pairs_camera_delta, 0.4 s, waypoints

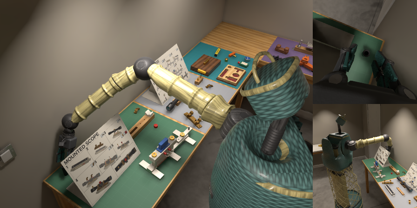R -497 307 1511, -22 93 28, -88 -31 36, 52. Base. Camera 1347, 1 -75 -66

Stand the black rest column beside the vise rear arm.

position x=-15 y=+56 z=+30 rotation rx=+0.0 ry=+0.0 rz=+0.1 | base forward=+0 left=+0 turn_left=+0.0
